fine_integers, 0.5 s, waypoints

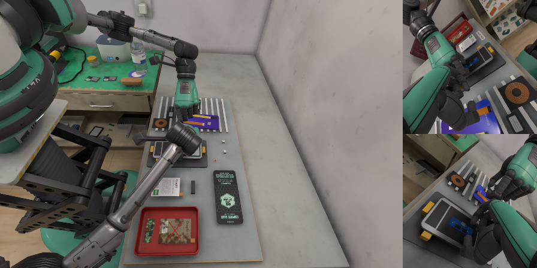R 428 32 36, 0 4 -100, -1 100 4, 12, tips 17 28 106, 17 66 108, 6 44 74, -10 40 66, -21 39 59. L 428 144 72, 0 0 -100, -2 100 0, 11, tips 17 -28 106, 18 -65 108, 7 -44 74, -10 -41 66, -22 -39 59. Base. Camera 457 -335 538, 6 65 -75, 100 -2 6
42838,3215,3636,161,-31375,-618,1232,1713,2760,10647,1731,6633,10763,644,4353,7436,-975,4028,6570,-2142,3882,5879,42796,14383,7165,-269,31387,27,1132,1739,-2821,10633,1782,-6511,10794,659,-4394,7439,-960,-4062,6557,-2172,-3870,5949,0,0,0

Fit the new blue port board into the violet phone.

44339,771,9191,152,-31353,-1358,1224,1729,2834,10655,1680,6616,10746,643,4362,7458,-979,4058,6558,-2115,3883,5867,42792,14145,7144,-269,31387,28,1150,1735,-2855,10636,1783,-6517,10790,657,-4402,7439,-962,-4064,6561,-2157,-3866,5952,6,10,2
